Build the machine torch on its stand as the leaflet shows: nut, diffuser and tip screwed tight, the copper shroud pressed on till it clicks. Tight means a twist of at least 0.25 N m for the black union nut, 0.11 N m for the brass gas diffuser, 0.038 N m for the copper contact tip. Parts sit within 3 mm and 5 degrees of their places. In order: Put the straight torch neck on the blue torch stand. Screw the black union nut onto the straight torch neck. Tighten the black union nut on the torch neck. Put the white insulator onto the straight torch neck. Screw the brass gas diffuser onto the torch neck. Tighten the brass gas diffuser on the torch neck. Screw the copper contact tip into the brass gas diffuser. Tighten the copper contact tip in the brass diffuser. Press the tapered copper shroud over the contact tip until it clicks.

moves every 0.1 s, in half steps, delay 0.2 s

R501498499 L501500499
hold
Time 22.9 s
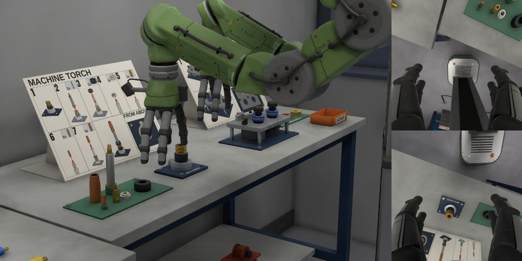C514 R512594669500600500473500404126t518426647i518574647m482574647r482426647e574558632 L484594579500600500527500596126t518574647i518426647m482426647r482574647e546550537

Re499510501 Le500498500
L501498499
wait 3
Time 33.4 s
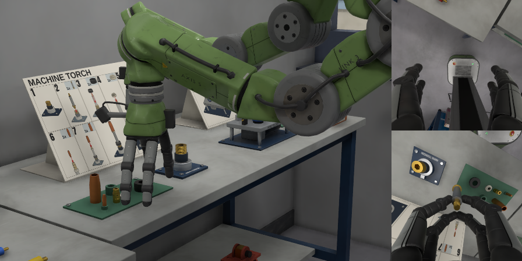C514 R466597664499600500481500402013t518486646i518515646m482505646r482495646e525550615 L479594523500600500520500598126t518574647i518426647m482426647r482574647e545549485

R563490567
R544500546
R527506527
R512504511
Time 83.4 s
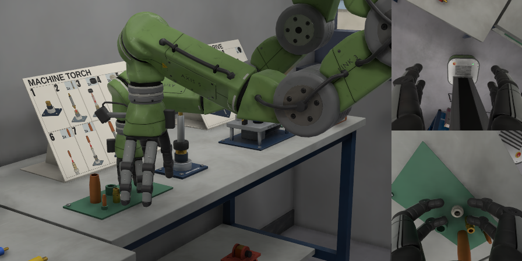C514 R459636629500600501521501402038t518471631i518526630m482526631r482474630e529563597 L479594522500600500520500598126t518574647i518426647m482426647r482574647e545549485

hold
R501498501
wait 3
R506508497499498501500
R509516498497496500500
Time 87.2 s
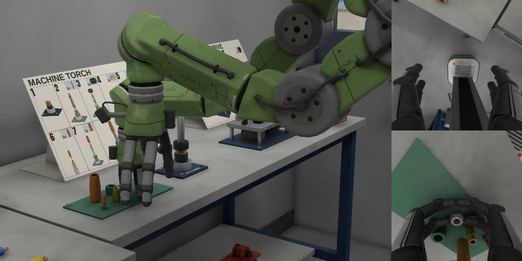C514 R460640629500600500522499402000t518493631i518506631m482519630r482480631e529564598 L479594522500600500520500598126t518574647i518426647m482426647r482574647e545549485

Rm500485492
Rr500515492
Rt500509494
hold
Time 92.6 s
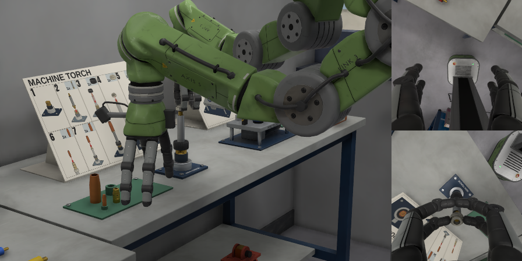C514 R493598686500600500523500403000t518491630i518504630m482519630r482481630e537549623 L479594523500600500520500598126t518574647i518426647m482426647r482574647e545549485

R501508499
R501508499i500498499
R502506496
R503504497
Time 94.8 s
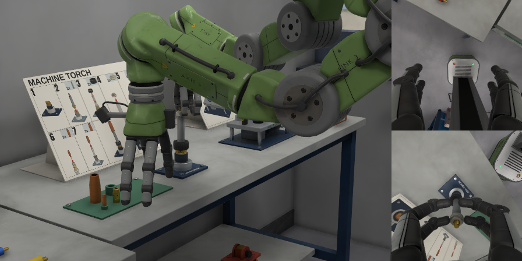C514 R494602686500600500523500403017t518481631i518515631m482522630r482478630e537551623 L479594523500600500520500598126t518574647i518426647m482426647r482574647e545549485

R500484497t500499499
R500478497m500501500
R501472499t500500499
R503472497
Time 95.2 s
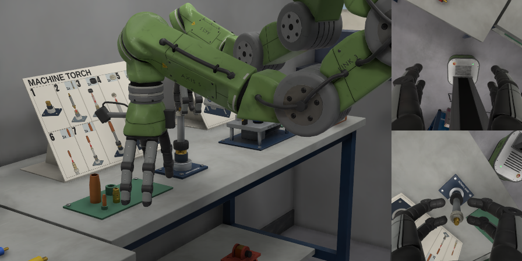C514 R493600686500600500523500403037t518474631i518526631m482526630r482474631e537550623 L479594523500600500520500598126t518574647i518426647m482426647r482574647e545549485

R503474497
R502480496
R501484499
hold
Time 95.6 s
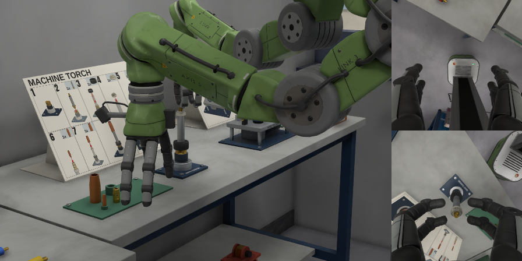C514 R494595686500600500523500403037t518474631i518526631m482526630r482474631e537548623 L479594522500600500520500598126t518574647i518426647m482426647r482574647e545549485

R501496499
hold
hold
R498488491t500504500i500496500m500496500r500504500
R491482481500496500500t500503499i500496498m500496499r500505498
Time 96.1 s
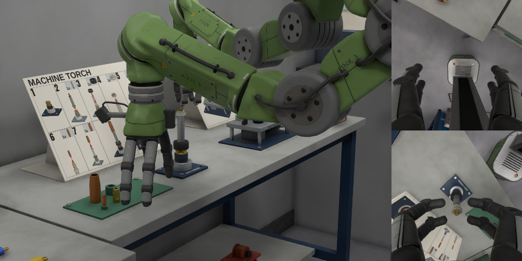C514 R493594686500600500523500403037t518474631i518526631m482526630r482474631e537547624 L479594523500600500520500598126t518574647i518426647m482426647r482574647e545549485

R477488459500484500500t500502500i500498500m500499500r500502500
R462504437500468500500t500501499i500497499m500497499r500503499
R451520413500442500500t500505498i500491497m500491497r500509497
R441534397500420500500t500499500i500499500m500499500r500501500
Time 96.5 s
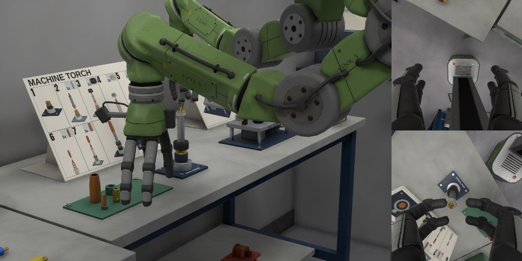C514 R490592680500600500530500405031t518477630i518523630m482524630r482477630e536547622 L479594523500600500520500598126t518574647i518426647m482426647r482574647e545549485

R440546389500408500500t500499501m500502501r500497501
R445552391500404500500i500504502m500504502r500495502
R447556394499402501500t500500501
R447558397499402501500
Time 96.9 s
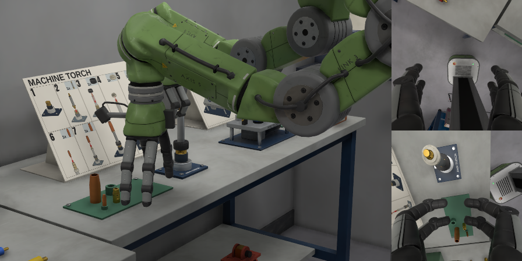C514 R480598662500600500572500430027t518477630i518520629m482521629r482480630e535552610 L479594522500600500520500598126t518574647i518426647m482426647r482574647e545549485

R448560401499402501500
R450562405499404501500
R451564410499404501500
R453562416500408503500
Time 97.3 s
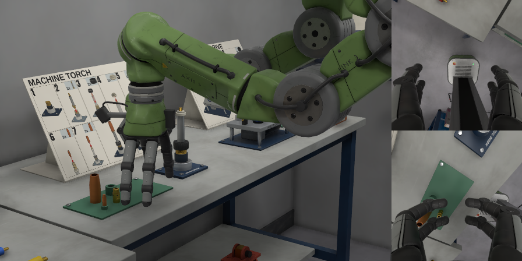C514 R467612638501600500600499504029t518477631i518522630m482522630r482478630e534556600 L479594522500600500520500598126t518574647i518426647m482426647r482574647e545549485

R458556430500424503500
R466548444500444503500
R476534462500466503500
R486524475499486501500
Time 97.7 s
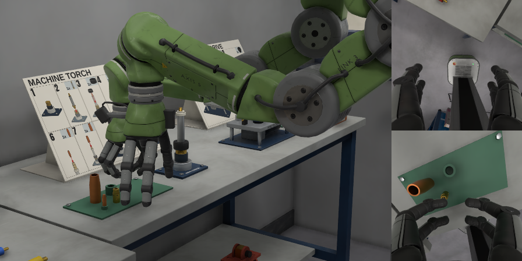C514 R458625621501600500580499560029t518477631i518522630m482522630r482478630e530558595 L479594522500600500520500598126t518574647i518426647m482426647r482574647e545549485

R493512490
hold
R501498501500500503500
hold
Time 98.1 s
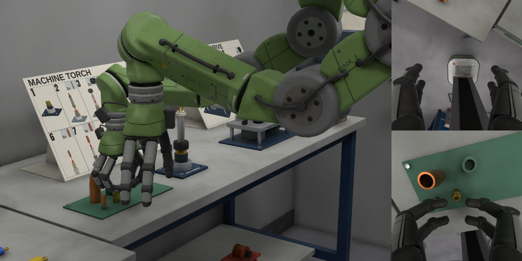C514 R455630617501600500573499568029t518477631i518522630m482522630r482478630e528558593 L479594522500600500520500598126t518574647i518426647m482426647r482574647e545549485

hold
hold
R501498499
R500502500
R500510500
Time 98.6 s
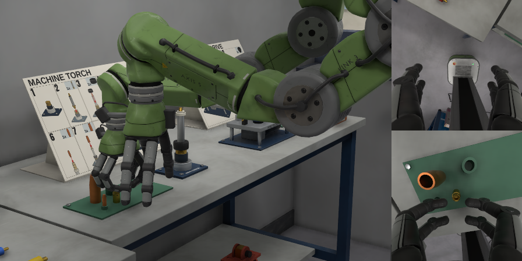C514 R455630617500600500573500569029t518477631i518522630m482522630r482478630e528559593 L479594522500600500520500598126t518574647i518426647m482426647r482574647e545549485

R500518500
R500524500501502499500
R500526500
R501526499
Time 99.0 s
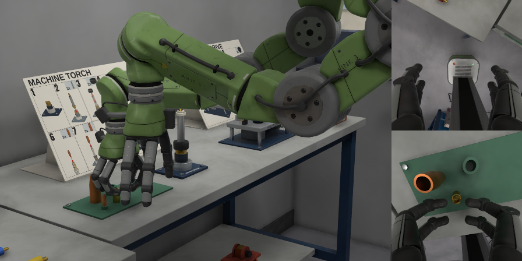C514 R455633617500600500573500568029t518477631i518522630m482522630r482478630e527559593 L479594522500600500520500598126t518574647i518426647m482426647r482574647e545549485

R501518499
R501506499
hold
hold
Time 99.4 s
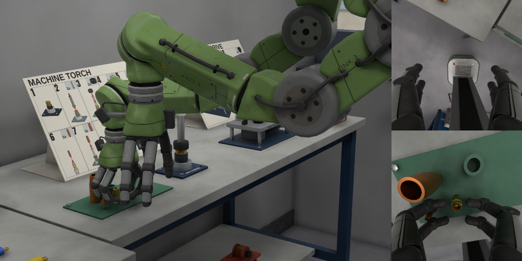C514 R454638617501600500573499568029t518477631i518522630m482522630r482478630e526559594 L479594522500600500520500598126t518574647i518426647m482426647r482574647e545549485

hold
hold
hold
R501498501
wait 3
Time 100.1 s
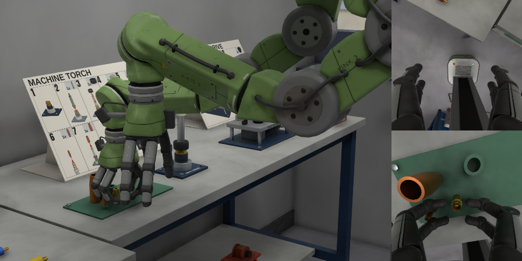C514 R454638617500600500573499568029t518477631i518522630m482522630r482478630e526559594 L479594522500600500520500598126t518574647i518426647m482426647r482574647e545549485

Rt500506500i500495500m500495500r500505500
R501500499
Rt500505500i500495500r500505500
Rt500503500i500495500m500495500r500505500
Rt500502500i500495500m500495500r500505500
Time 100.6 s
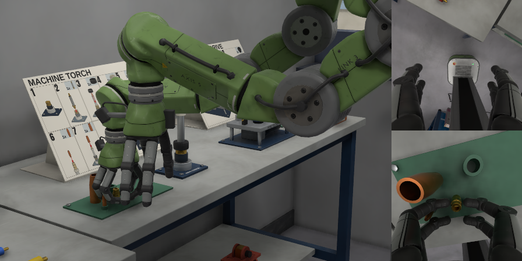C514 R454638617500600500573499568020t518482631i518518630m482518630r482481631e526559594 L479594522500600500520500598126t518574647i518426647m482426647r482574647e545549485

Rt500502500i500495500m500495500r500505500
Rt500498499i500501500m500495500r500505500
Rm500495500r500505500
Rm500495500r500505500
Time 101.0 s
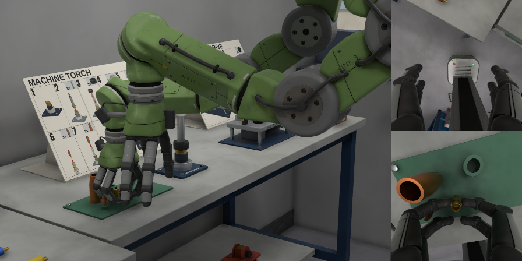C514 R454638617500600501573499568014t518484631i518515631m482513630r482487631e526559594 L479594522500600500520500598126t518574647i518426647m482426647r482574647e545549485

Rm500495500r500505500
Rm500495500r500505500
Rt500504500i500497499m500498499r500502499
Rt500508497i500490495m500492494r500508494
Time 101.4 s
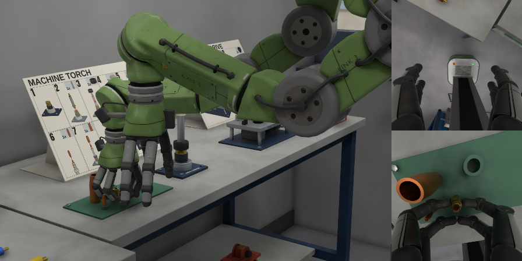C514 R454638617500600500573499568018t518482630i518516631m482507631r482493631e526559594 L479594522500600500520500598126t518574647i518426647m482426647r482574647e545549485

Rt500506501i500495500m500497500r500503500
Rt500503499i500497498m500496498r500504498
Rt500506497i500490495m500490495r500510494
Rt500510493i500484490m500485489r500516489
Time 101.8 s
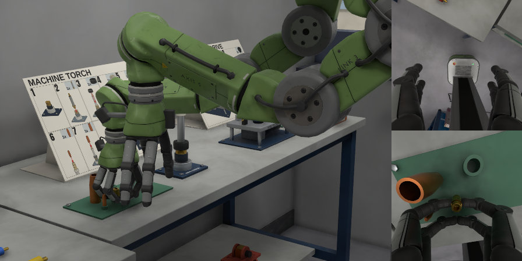C514 R454638617500600500573499568013t518486631i518515631m482506631r482494631e526559594 L479594522500600500520500598126t518574647i518426647m482426647r482574647e545549485

Ri500484490m500485489r500516489
Rt500511494i500483490m500483489r500517489
Rm500484490
hold
hold
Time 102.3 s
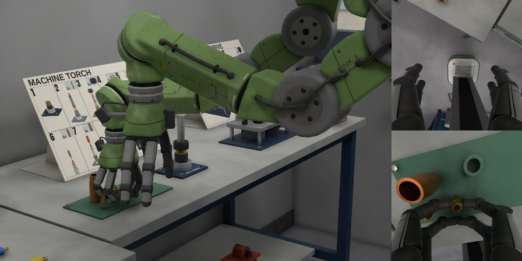C514 R454638617500600500573499568012t518487630i518514630m482505630r482495630e526559594 L479594522500600500520500598126t518574647i518426647m482426647r482574647e545549485

R504484502
R507470507
R513452520
R525440537
R535426557500502500500
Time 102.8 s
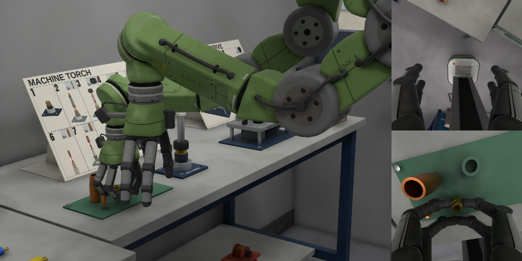C514 R455636618500600500573499568012t518487630i518514630m482505630r482495630e527559594 L479594522500600500520500598126t518574647i518426647m482426647r482574647e545549485

R547420573
R554420586499504499500
R556422592
R558426594
